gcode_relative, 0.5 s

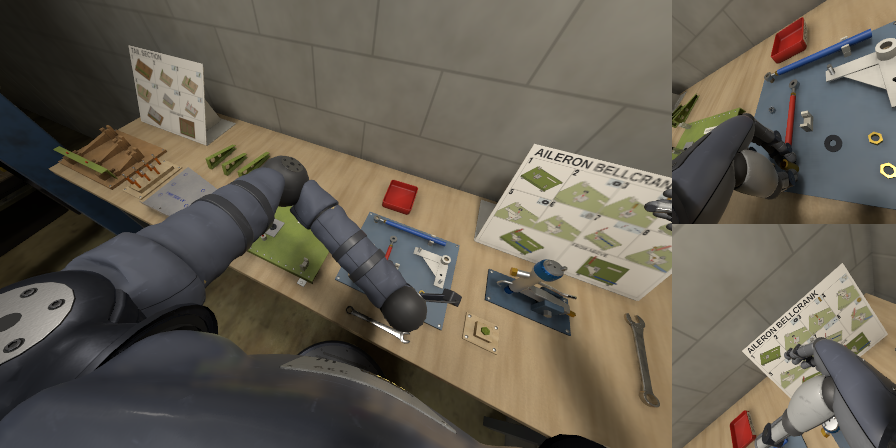R 462 -384 359, 58 69 -43, 63 -72 -29, 96, tips 15 -12 123, 21 106 124, 4 106 125, -13 107 122, -28 104 102. L 346 -39 27, 0 0 -100, -94 -35 0, 8, tips 15 -34 125, 24 -56 126, 6 -58 126, -10 -40 66, -21 -39 60. Base. Head 17 56. Camera 119 20 613, 54 16 -83, 29 -96 0

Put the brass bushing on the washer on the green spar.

T2 G91 G1 X0.0 Y0.0 Z0.0 A0.0 B0.0 C0.0 S0.0
T2 M100 (thumb) 1.0 -10.7 -3.9
T2 M100 (index) -1.3 4.5 -2.1
T2 M100 (middle) 0.1 3.6 -1.9
T2 M100 (ring) 0.1 0.0 -3.0
T2 M100 (little) -0.3 0.0 -3.1
